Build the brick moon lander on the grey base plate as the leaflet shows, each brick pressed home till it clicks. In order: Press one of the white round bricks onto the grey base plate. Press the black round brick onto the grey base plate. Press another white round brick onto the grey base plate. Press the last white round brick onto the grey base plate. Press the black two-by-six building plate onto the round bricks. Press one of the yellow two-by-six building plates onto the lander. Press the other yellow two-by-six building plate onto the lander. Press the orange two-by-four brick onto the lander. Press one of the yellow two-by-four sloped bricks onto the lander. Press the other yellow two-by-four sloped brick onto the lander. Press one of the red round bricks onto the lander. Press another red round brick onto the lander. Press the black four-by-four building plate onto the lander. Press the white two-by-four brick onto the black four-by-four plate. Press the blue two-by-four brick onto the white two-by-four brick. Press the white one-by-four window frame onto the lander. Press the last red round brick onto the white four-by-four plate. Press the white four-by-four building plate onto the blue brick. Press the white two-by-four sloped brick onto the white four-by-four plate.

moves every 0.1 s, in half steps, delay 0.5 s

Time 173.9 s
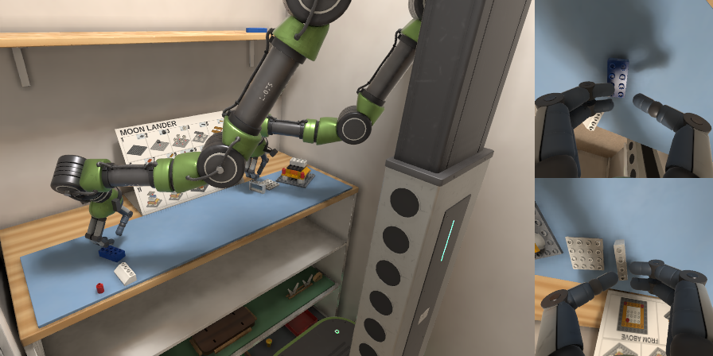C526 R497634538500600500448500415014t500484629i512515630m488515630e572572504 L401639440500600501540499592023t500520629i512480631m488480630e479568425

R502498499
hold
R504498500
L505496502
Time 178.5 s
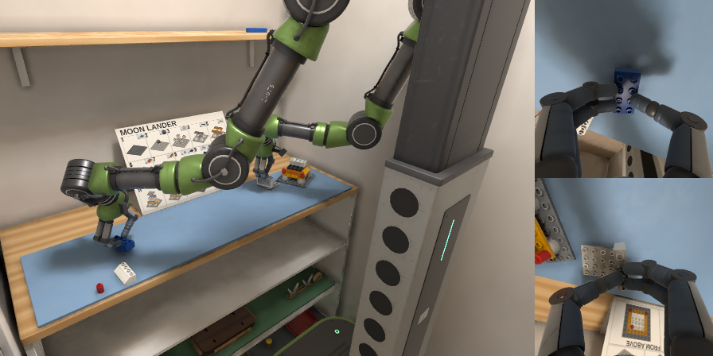C526 R510631541500600500460500408000t500491629i512508631m488507631e590578501 L409639448500600500538500592015t500516629i512484630m488484630e491574428

R665540529502478499500 L634442625502510499500
R630546522502486499500 L634456625502510499500
R588536514502492499500 L634474625504512498500
R548522507 L632488626504512498500
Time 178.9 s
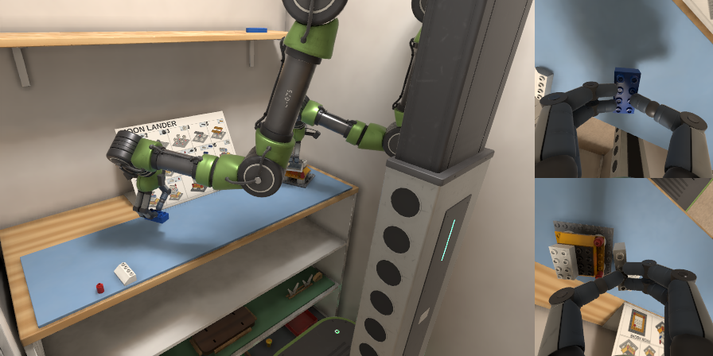C526 R540620547499600499483499401000t500491629i512508631m488507631e617580492 L430628468500600500538500592015t500516629i512484630m488484630e509579430

R521510503t500504497i500497498m500497498 L633498628504512498500
R509504500 L633500628502512499500
L633500628502510499500
Rm500497499 L635500627502508499500
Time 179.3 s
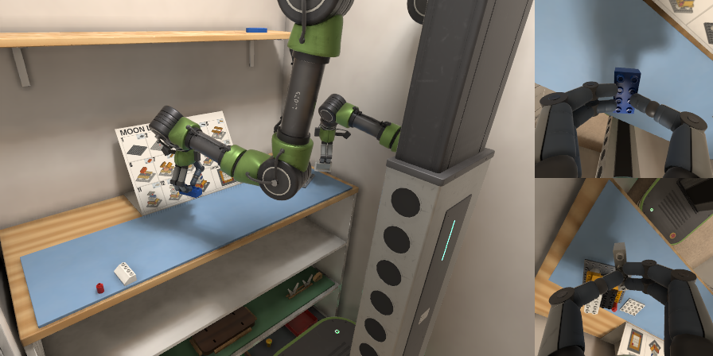C526 R565625552499600499495499400000t500491629i512508631m488507631e630577478 L452618489499600500543501590015t500516629i512484630m488484630e518580430

L635500627504506498500
L635500627
L633500628
L633502628503498501500
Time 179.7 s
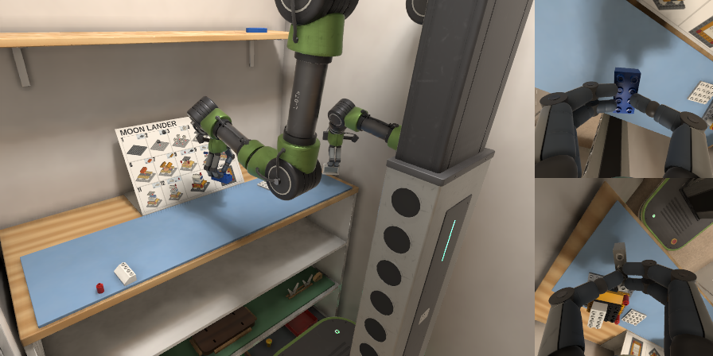C526 R569627553500600500496500400000t500490629i512507630m488507630e631576476 L474618510500600500549500587015t500516629i512484630m488484630e521580431

L633502628503496501500
L634508630503492501500
L634516630504490498500
L629524623504488498500
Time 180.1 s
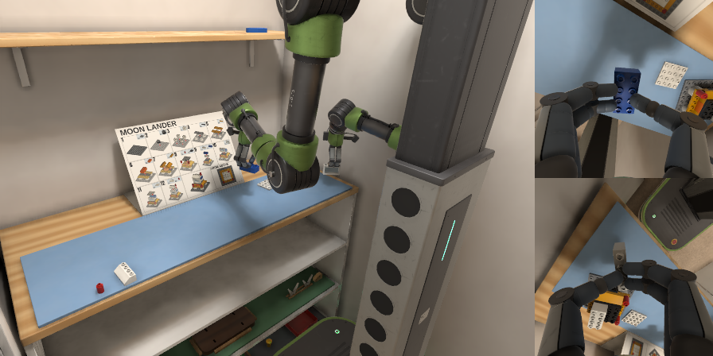C526 R569627553500600500496500400000t500490629i512507630m488507631e631576476 L495618531500600501552499586015t500516629i512484630m488484630e520579439

L616528612504488498500
L593526588503490501500
L564520560503492501500
L535512534
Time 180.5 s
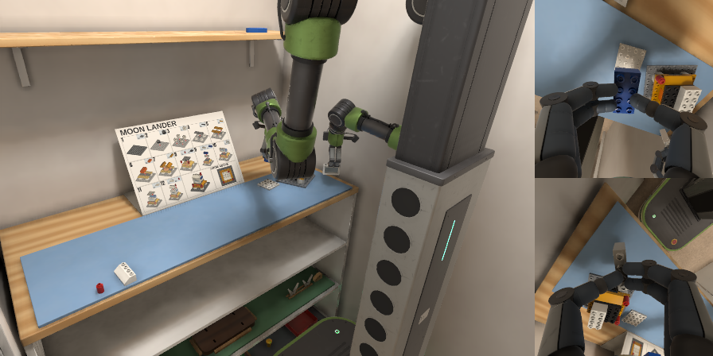C526 R569627553500600500496500400000t500490629i512507630m488507631e631576476 L514618549499600501550499587015t500516629i512484630m488484630e521577449

hold
hold
hold
hold
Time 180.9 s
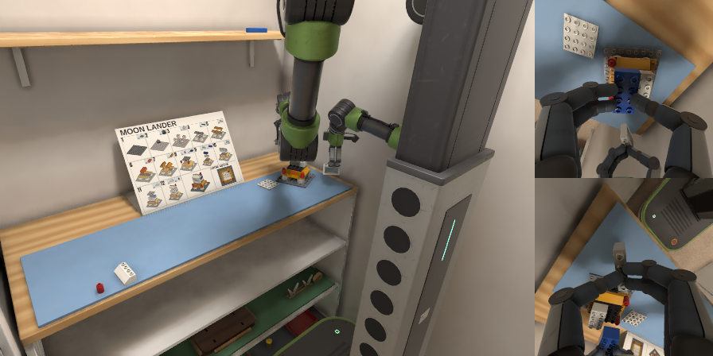C526 R569627553500600500496500400000t500490629i512507630m488507631e631576476 L535623569500600502544499590015t500516629i512484630m488484630e527571467

hold
hold
hold
R498498496 L498500496
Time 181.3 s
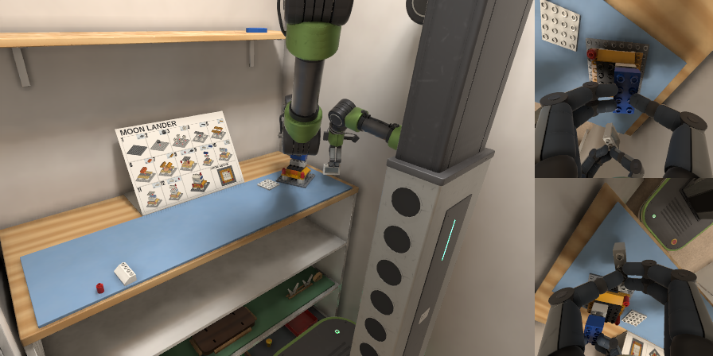C526 R569627553500600500496500400000t500490629i512507630m488507631e631576476 L538624572500600502542498591015t500516629i512484630m488484630e527570468

L497500495
hold
R499500498 L498498496
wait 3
L501498497
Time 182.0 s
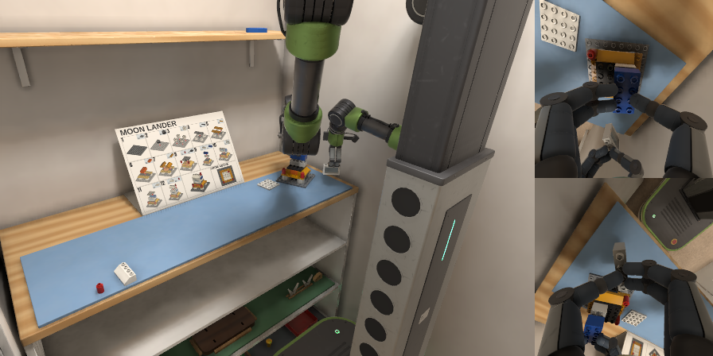C526 R569627553500600500496500400000t500490629i512507630m488507631e631576476 L538625572500600502543498590015t500516629i512484630m488484630e527570468

L503500496502500499500
hold
L501502497
L501502497
L498504496
L499504498
